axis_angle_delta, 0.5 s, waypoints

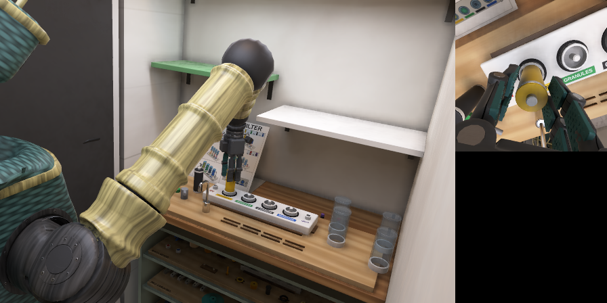R 860 -157 954, 1 0 -100, -70 -71 -1, 44. Base. Camera -314 -626 1479, 87 36 -33, 41 -91 9

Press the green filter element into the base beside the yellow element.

position: 0.0 0.4 5.4; rotation: 0.22 -0.06 0.97 0.5; gripper: 5.2
base: 0.0 0.0 0.0
